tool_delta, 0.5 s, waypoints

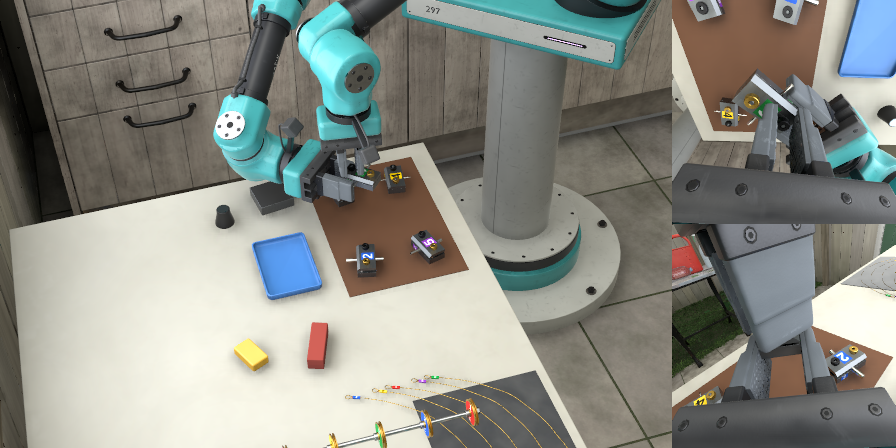R -29 1189 1378, 89 0 -46, -46 1 -89, 30. L -29 1148 1378, 0 100 0, -99 0 -12, 16. Camera 2051, -3 68 73, 100 5 0

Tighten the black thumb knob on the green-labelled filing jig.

R501500500500500500470 L500500500499499489484
